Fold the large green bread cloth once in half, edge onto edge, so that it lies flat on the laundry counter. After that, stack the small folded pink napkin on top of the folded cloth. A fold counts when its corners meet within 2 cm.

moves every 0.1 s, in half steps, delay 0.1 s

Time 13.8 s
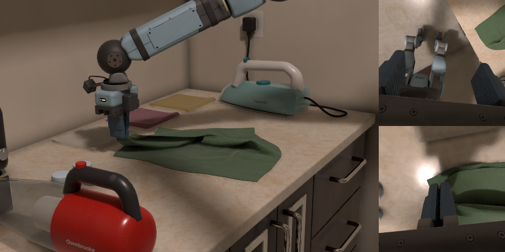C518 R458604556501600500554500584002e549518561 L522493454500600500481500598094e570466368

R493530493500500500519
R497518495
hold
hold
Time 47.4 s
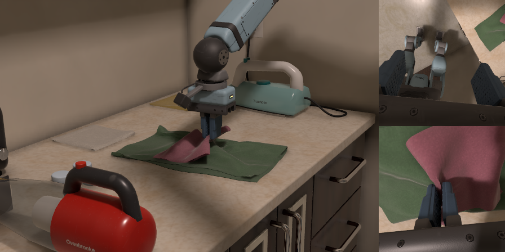C518 R513602548500600500413500549007e571498604 L523493454500600500481500598094e570466368

R516514492
R505504497
hold
hold
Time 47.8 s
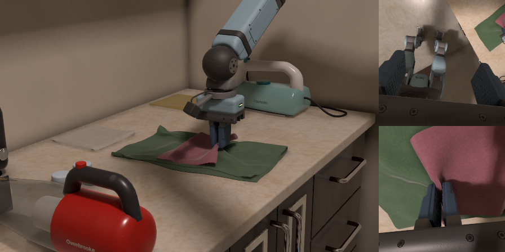C518 R516604546500600500413500549007e571499604 L523493454500600500481500598094e570466368

R505500497
R513502494
R514504493
R513504494500498500534
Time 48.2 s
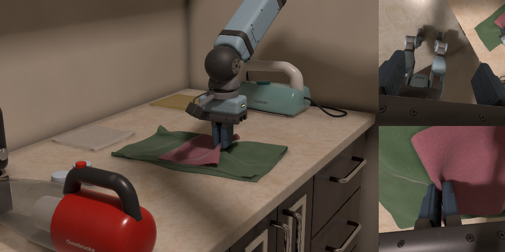C518 R518605545500600500413500549007e572499605 L523493454500600500481500598094e570466368

R507502496
R503502498
hold
R500500500
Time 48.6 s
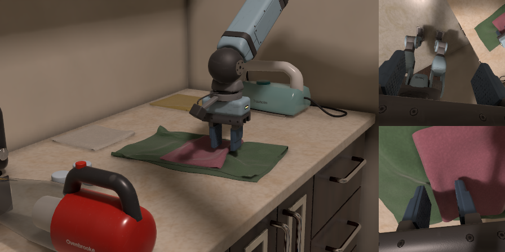C518 R519605544500600500412500548041e572499605 L523493454500600500481500598094e570466368

hold
R500500500500500500517
R500500500
hold
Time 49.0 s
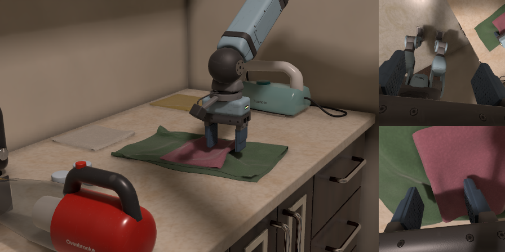C518 R519605544500600500412500548058e572499605 L523493454500600500481500598094e570466368

hold
R500496500500500500506
R500478500
R500458500500500500510
R504442499e514470517
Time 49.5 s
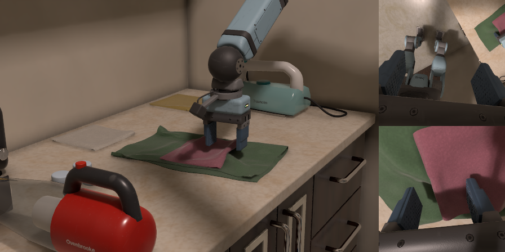C518 R519602544500600500412500548073e573497606 L522493454500600500481500598094e570466368

R510430500500502500509
R521422498
R531418496500500500508
R540420495
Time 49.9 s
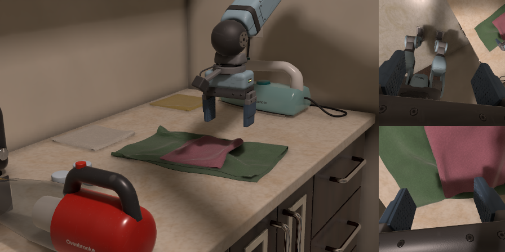C518 R522586544500600500413500549091e580491612 L522493454500600500481500598094e570466368

R543426495500500500503
R535444495
R524462496
R512482499
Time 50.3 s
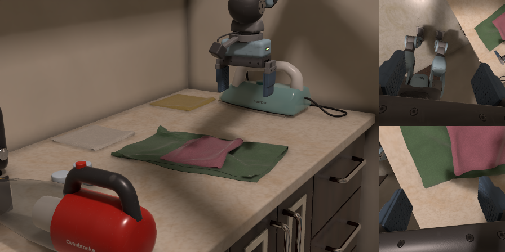C518 R530572543499600500413499548094e587488617 L523493454500600500481500598094e570466368

Re501492502
hold
hold
R500500500
